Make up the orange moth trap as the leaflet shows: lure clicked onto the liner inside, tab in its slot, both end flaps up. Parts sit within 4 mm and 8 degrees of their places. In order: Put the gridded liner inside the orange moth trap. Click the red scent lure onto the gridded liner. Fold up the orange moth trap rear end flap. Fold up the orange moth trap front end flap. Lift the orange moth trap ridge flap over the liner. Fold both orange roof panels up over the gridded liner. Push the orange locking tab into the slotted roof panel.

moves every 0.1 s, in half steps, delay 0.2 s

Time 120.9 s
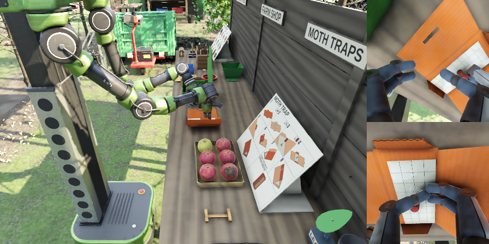C533 R530683530500600500505500400000t500495629i512505630m488505630e452623474 L515674561508600497565492425044t500531629i512470631m488470630e416641562

R488498454500508500500 L516500501498474496500
R490498458500506500500t500501499 L516500501498476496500
R492498465500506500500 L516500501498476496500
R495498476 L517500502498476496500
R497498489 L517500502497476497500
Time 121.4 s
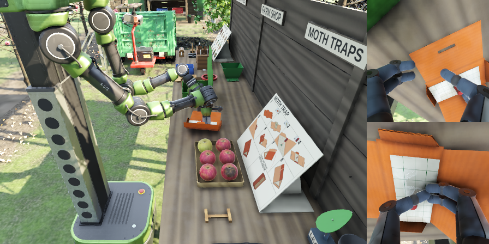C533 R528683521500600500499500400000t500495629i512505630m488505630e448627469 L519675562511599497577489438044t500531629i512470631m488470630e416642562

R497492503 L513500501497482497500
R496480516 L506500500
R489460520
R478444518
R458446513
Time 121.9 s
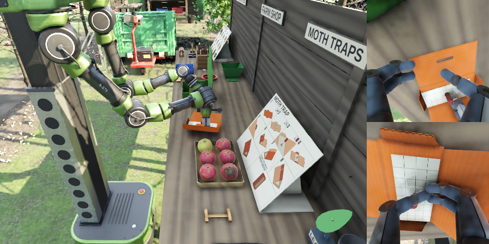C533 R528681520500600500498500400000t500495629i512505630m488505630e447628469 L522675562513599497585487448044t500531629i512470631m488470630e416642562

R445460509
R454480506
R472492501
hold
hold
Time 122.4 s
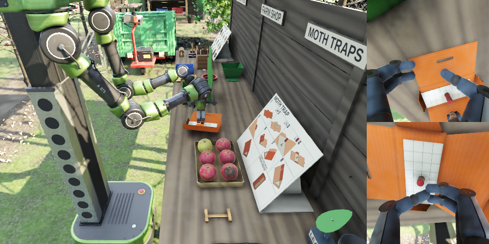C533 R520673523500600500498500400000t500495629i512505630m488505630e442631469 L522675562513599497585487449044t500531629i512470631m488470630e416642562

hold
hold
hold
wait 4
R530496514502502486500 L482498505
R561494532503504473500 L465498514
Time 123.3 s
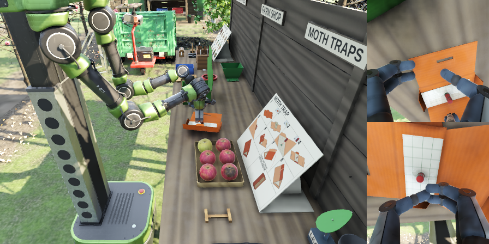C533 R519673523500600500498500400000t500495629i512505630m488505630e442631469 L522675562513599497585487449044t500531629i512470631m488470630e416642562

R587494545504506463500 L451500520
R591496549504506460500 L449500523
R593498550503506459500 L447500522500502500500
R590500550504504460500 L448500520
R584504553504498460500 L450500522
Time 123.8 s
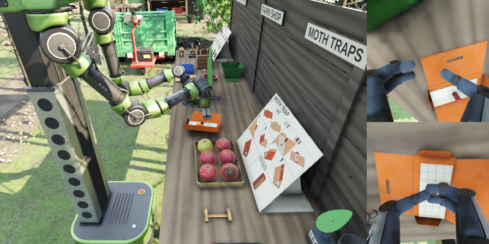C533 R536672531522598501495503400000t500495629i512505630m488505630e446627473 L513676566514599497585487448044t500531629i512470631m488470630e408642561

R580510555504492463500 L451500520
R576516557504488466500 L464500513
R573518557504486466500
R566524553504486469500 L493500502
R556530546503488473500
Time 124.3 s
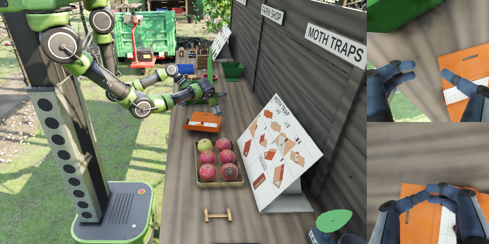C533 R555675544547588506502506400000t500495629i512505630m488505630e453621479 L505676569514599497584487448044t500531629i512470631m488470630e401642559

R531536531
R509536517501496490500
R492530506
R485520502
R477510504501498499500
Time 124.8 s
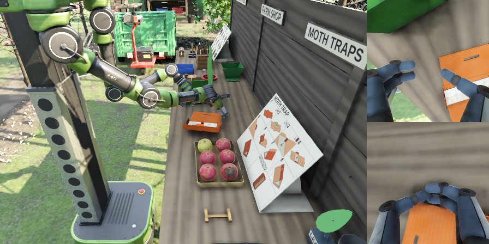C533 R560682550555583509507507400000t500495629i512505630m488505630e459614484 L505676570513599497584487448044t500531629i512470631m488470630e401642559

R475504507500494500500 L497498497
R469500513500488500500
R467500515500484500500
R463500520500480500500 L499498499
R463500520500478500500
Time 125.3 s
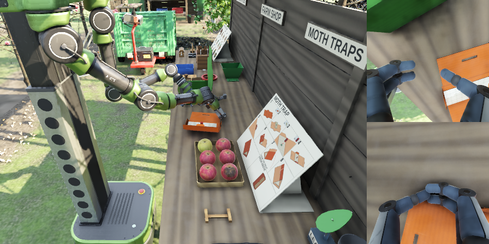C533 R555683552555582513512507401000t500495629i512505630m488505630e455617483 L505676570513599497584487448044t500531629i512470631m488470630e401642559

R464498518500478500500
R467498515501482501500
R476498511501488501500
hold
R500490500
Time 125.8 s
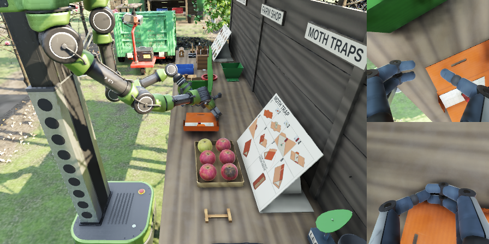C533 R549683556553583520526507404000t500495629i512505630m488505630e452620482 L505676570513599497584487448044t500531629i512470631m488470630e401642559

R506478497
R502458486496504510500
R489442474494510521500
R468442452490516532500
R446456434490520537500
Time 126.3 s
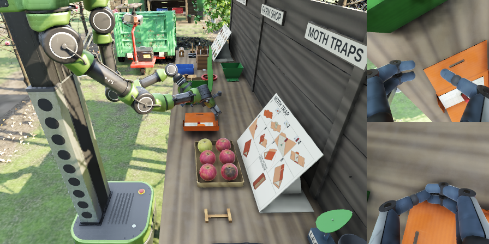C533 R549678555549585519524507403000t500495629i512505630m488505630e453620482 L505676570513599497584487448044t500531629i512470631m488470630e401642559

R430472422490520540500
R423482415490520543500
R419488414490518543500
R417490413490518543500
R417492413490518543500
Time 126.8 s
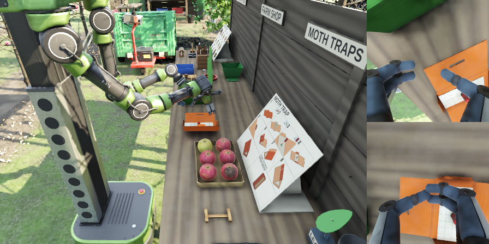C533 R535672540525597507509505401000t500495629i512505630m488505630e448626476 L505676570513599497584487448044t500531629i512470631m488470630e401642559

R422492417492518541500
R442494439494514530500
hold
R487498488
hold
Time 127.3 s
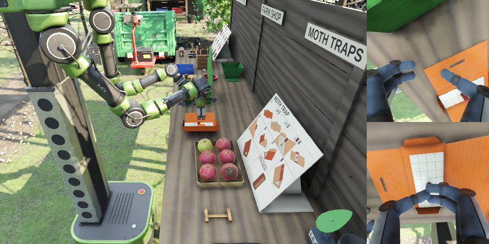C533 R521671525501600501498501400000t500495629i512505630m488505630e443630470 L505676569513599497584487448044t500531629i512470631m488470630e401642559

R499500499499500501500
hold
hold
hold
hold
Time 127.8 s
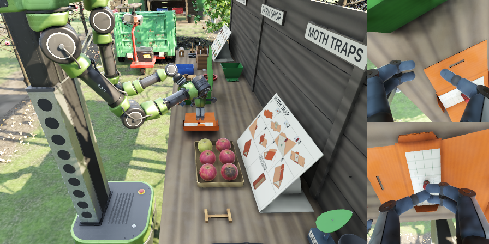C533 R521671525500600500497500400000t500495629i512505630m488505630e443630470 L505676570513599497584487448044t500531629i512470631m488470630e401642559

R497498500
R496498499
R479504497 L514502497
R459514492 L535508492501502499500
R444526489 L553512489
R447534489 L560514488
R461540492 L556514489
R477546495 L549516491
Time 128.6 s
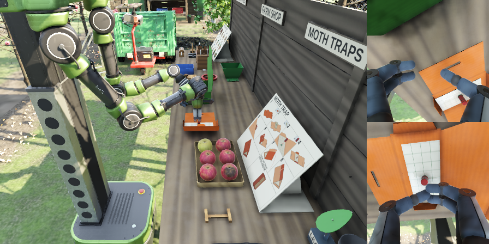C533 R515673524500600500497500400000t500495629i512505630m488505630e437633468 L511677569514599497584487447044t500531629i512470631m488470630e407642561

R489546498 L538518494500500500500
R493546499 L528518496
R494538500 L518512498
R493534499
R493528499
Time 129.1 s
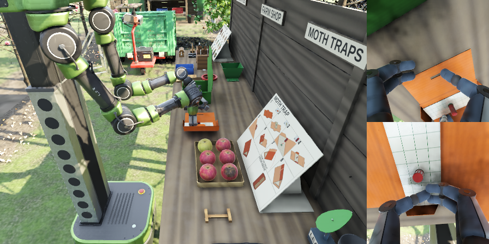C533 R511684523500600500497500400000t500495629i512505630m488505630e433635466 L520682567513599497584487447044t500531629i512470631m488470630e414642562

R491532498t500502499i500497499m500498499 L499500499
R491532498t500504499i500496499m500496499
hold
hold
Rm500498501
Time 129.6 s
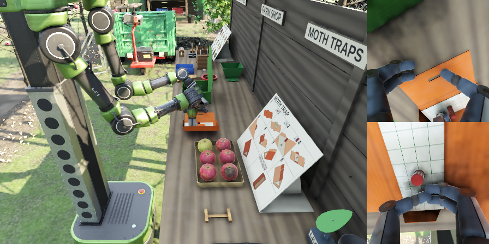C533 R511685524501600501497501400000t500498626i512503628m488503628e433635466 L521682567514599497584487447044t500531629i512470631m488470630e415641562

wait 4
L503500500
hold
hold
hold
L503506497
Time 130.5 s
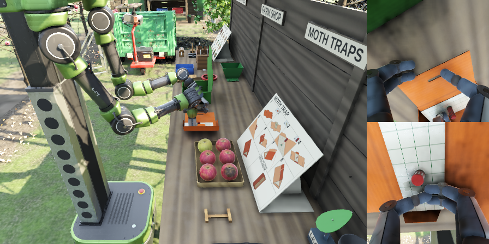C533 R511685524501600501497501400000t500498625i512503628m488503627e433635466 L521682567514599497584487447044t500531629i512470631m488470630e415642562

L504514496
L504516493
L503514494
L501508490
L499504486
L499500483
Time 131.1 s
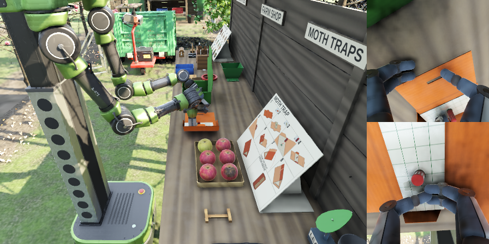C533 R511685524501600501497501400000t500498625i512503628m488503627e433635466 L522684566514599497584487447044t500531629i512470631m488470630e415642562

L499500480m500500501
L499498486m500500501
L498496487
L497494489499500501500
L495490490m500503499
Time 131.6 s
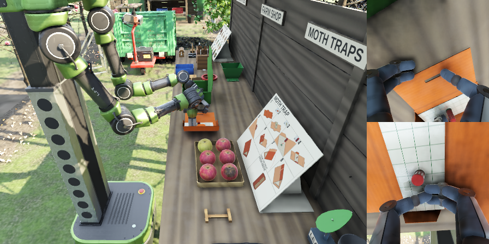C533 R511685524501600500497500400000t500498625i512503628m488503627e433635466 L522684565514599498583487447045t500531629i512470631m488468631e415642562

L495480487m500504499
L495472487m500505499
L497462483m500506498
L496456480m500508498
L498456476m500509497
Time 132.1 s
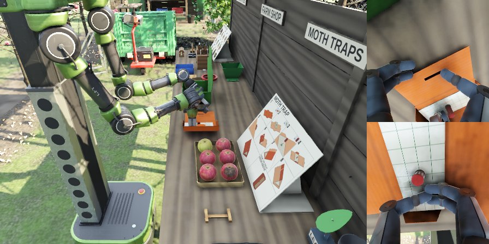C533 R511685524501600500497500400000t500498625i512503628m488503627e433635466 L522680564514599497583487446047t500531629i512470631m488465632e416642562

L498460476m500510497
L500472489m500510497
L500486508m500510497
L503510530m500510498
L503534544m500502500
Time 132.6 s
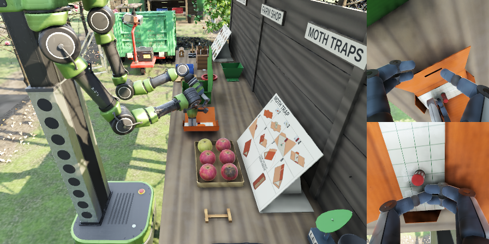C533 R511685524501600501497501400000t500498625i512503628m488503627e433635466 L521672562513599497583487446044t500531629i512470631m488472629e417641562

R493528493 L497554533498498496500m500496502
L491562513494500492500m500495502
L490548499m500496501
L493526496497500494500
hold
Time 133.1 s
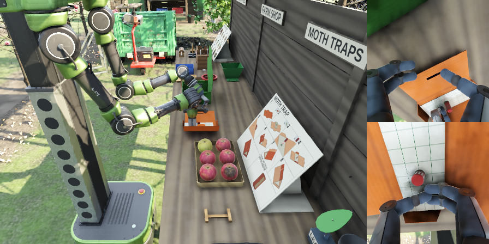C533 R511685524501600501497501400000t500498625i512503628m488503627e433635466 L521681567516599495583484447044t500531629i512470631m488472630e413642562

hold
hold
L498504496
L498506493
L500504489
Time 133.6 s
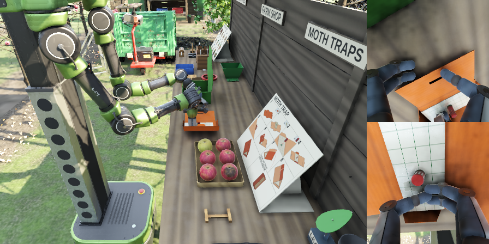C533 R511685524501600501497501400000t500498625i512503628m488503627e433635466 L520683567518598495583482447044t500531629i512470631m488470630e412642562

L501498487
L501486487
L499474486
L499460480
L499448472
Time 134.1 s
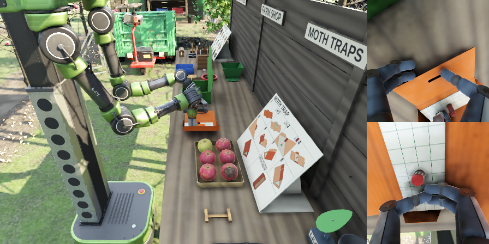C533 R511685524501600501497501400000t500498625i512503628m488503627e433635466 L520681564518598495583482447045t500531629i512470631m488469630e412642561

L498444460
L498442455
L498446449m500501500
L498452446
L498458441
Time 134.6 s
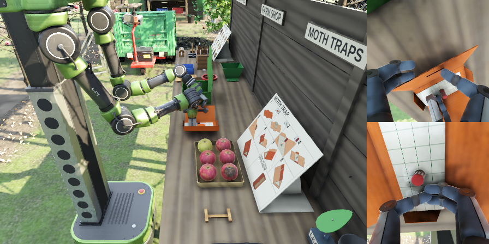C533 R511685524501600501497501400000t500498625i512503628m488503627e433635466 L520670557518598495583482447045t500531629i512470631m488469630e413642561

L499464436m500502500
L499472434
L499480434
L498488449
L500494473
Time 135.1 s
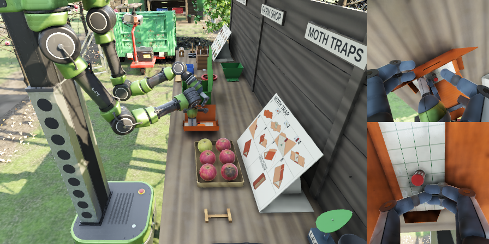C533 R511685524501600501497501400000t500498625i512503628m488503627e433635466 L520663543518598495583482447044t500531629i512470631m488470631e415642559

L501506520
L502516559
L502538589
R494526495 L502550595
R494516495 L503532582m500499500
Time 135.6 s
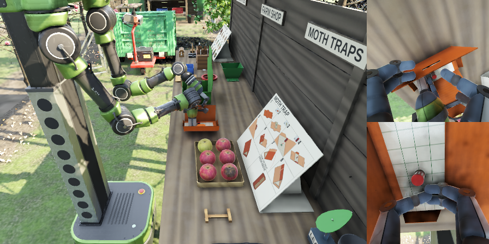C533 R511685524501600501497501400000t500498625i512503628m488503627e433635466 L520665548518598494583482447044t500531629i512470631m488471631e414642560

R496504496 L503502565
R496496499 L503486565
R497490500 L501486572
R497486500 L498492558
R497484500t500501500i500498500m500498500 L497496533
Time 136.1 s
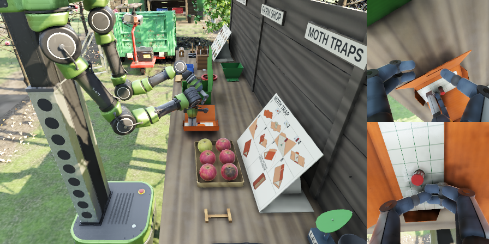C533 R510685524500600500497500400000t500497627i512503630m488504630e433635466 L521668564517598494583482447044t500531629i512470631m488470631e415642562

Ri500499499m500499499
R499492499t500501500m500499499
Rt500501500i500499499m500499499 L499500499
Ri500498499m500498499
Rt500501499
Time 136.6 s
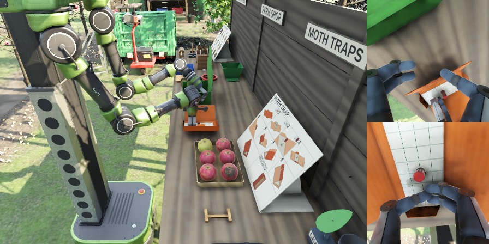C533 R510683524500600500497500400000t500497629i512504630m488504630e433635466 L520667569517598494583482447044t500531629i512470631m488470631e416642563

hold
Rt500499500i500499500m500499500
hold
hold
hold
L497500497
hold
hold
L497498497
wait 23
R507500495
R517502491500502500500
R522504493
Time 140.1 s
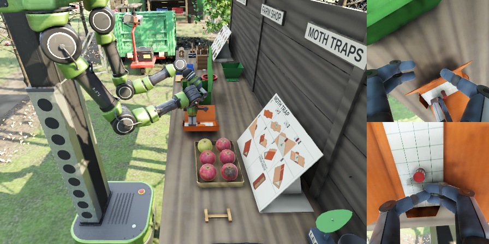C533 R510683524500600500497500400000t500495629i512504631m488504631e433635466 L520667568517598494583482447044t500531629i512470631m488470631e415642563

R523504496
R519502504
R517500508
R513498509
R510498510
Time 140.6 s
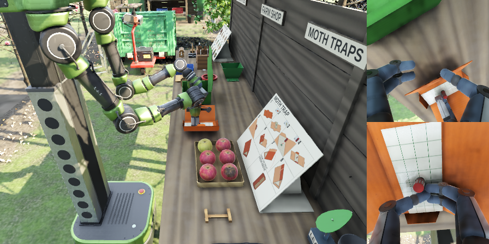C533 R515683524500600500496500400000t500495629i512504631m488504631e437633468 L520667568517598494583482447044t500531629i512470631m488470631e415642563

R507498507
R506498505
Rt500501499i500499499m500499499
Rt500502499i500498499m500498499
R493494496
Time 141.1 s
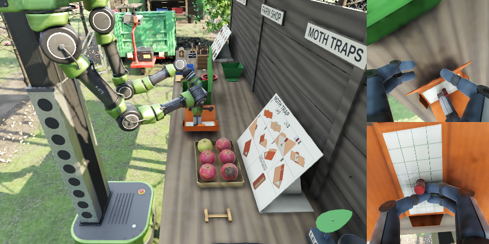C533 R517683525500600500496500400000t500495629i512504631m488504631e439632469 L520667568517598494583482447044t500531629i512470631m488470631e415642563

R488490492t500502499
R488474489i500498499
R490458488
R498442487
R502438486m500499499
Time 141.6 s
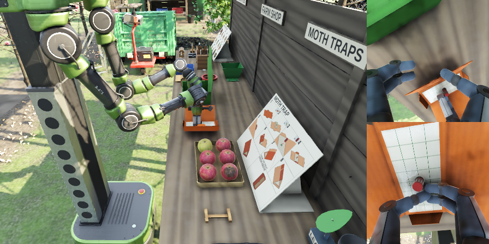C533 R516681524500600500496500400000t500496628i512503631m488504630e438633468 L520667568517598494583482447044t500531629i512470631m488470631e415642563

R505452488
Rt500501500i500499499
Rt500500501i500500499m500499500
Rm500499500
Rm500499500
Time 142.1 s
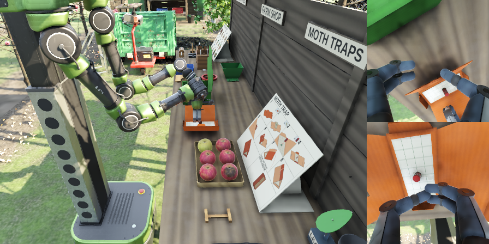C533 R517672522500600500496500400000t500496629i512504631m488504630e439632468 L520667568517598494583482447044t500531629i512470631m488470631e415642563

Ri500499500m500500499
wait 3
R501462487506500500500t500499500i500500499m500500501 L501502501496494502500t500495500i500505500m500505500
R505426477513500498500t500490506i500509505m500509506 L504506501492488506500t500488500i500512500m500512500
R507398463518500498500t500473512i500524510m500525511 L509510502489486506500t500488500i500512500m500512500
R508398453523500499500t500466512i500532511m500534512 L509510502488484508500t500494500i500505500m500505500
R510414436527500500500t500471508i500528508m500529508 L509512502488484508500t500497499i500502499m500502499
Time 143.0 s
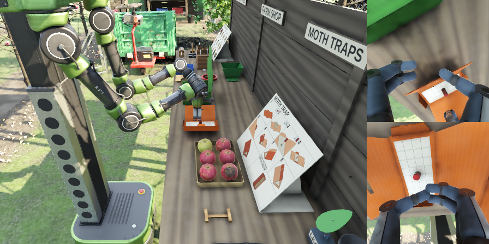C533 R517665521500600504496504400001t500491632i512508633m488509634e440632466 L521668569516598492585482451030t500524630i512476631m488477631e416641563

R511434420531500499500i500518504m500517503 L509510502488484508500t500497500i500503500m500503500
R511460409534500499500 Lt500498499i500501499m500502499
R509480408537498499500 Lt500497498i500503499m500503499
R505502418534500499500 Lt500499500i500500501m500501500
R500516432531500499500i500501500 Lt500498500i500501500m500501500
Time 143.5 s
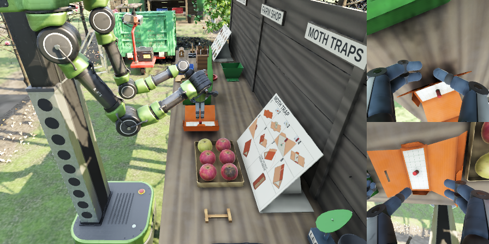C533 R520650507501597525497525403066t500457643i512541644m488541644e440633457 L523670569512598486590483461019t500518629i512482630m488482630e419641564

R498516458520500499500 Lt500500502i500502501m500501501
R498510479511500500500 Lt500499500i500501500m500501500
Lt500500501i500502501
Li500501500m500501500
hold
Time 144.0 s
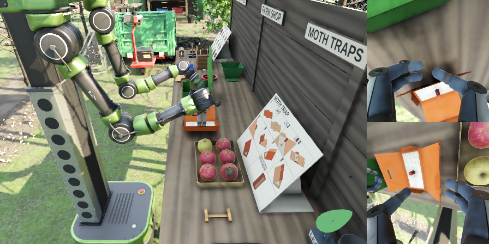C533 R521652496502591541497541409067t500457643i512542644m488542644e437635452 L523670569512598486591483461016t500516629i512483630m488484630e419641564

hold
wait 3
R497526506 L498502496
R498550511 L498506493
R498572517499500501500 L497510489
R498574520 L498510487497498500500
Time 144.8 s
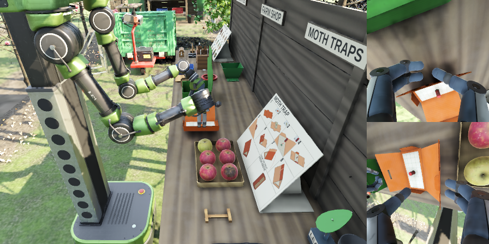C533 R521654497502591541497541409067t500457643i512542644m488542644e436635452 L523671569512598486591483461015t500517630i512484631m488485630e419641564

R500566524 L498510487
R498556528 L500508489
R500546533 L497506492
R498538534 L498502493
R500518530 L498500485
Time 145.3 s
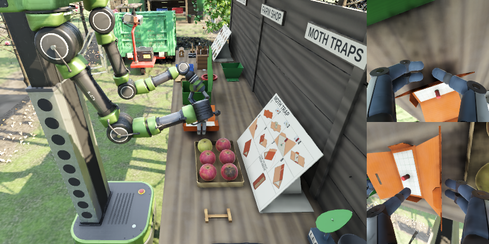C533 R521668502501591540497540409067t500457643i512542644m488542644e434636453 L523673566512598485591483462015t500517630i512484631m488485630e418641563

R498498526 L498496473499500499500
R500476524501500499500 L497484462492500500500
R500464527504498498500 L497470456483500501500
R498460534507498498500 L497462451476500500500
R499462537511500500500 L496462445472500501500
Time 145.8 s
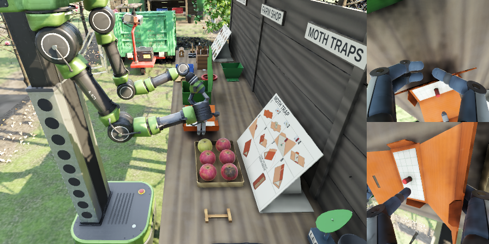C533 R521670508501591541497541409067t500457643i512542644m488542644e435636455 L522672562512598482591482462015t500517630i512484631m488485630e417641562

R498470534513500501500 L497470448472498501500
R498478526513500501500 L498478455473496502500
R499486518511500500500 L500486462473496502500
R499488516513500498500 L501490463472494504500
R498488520515500498500 L503494456468492506500
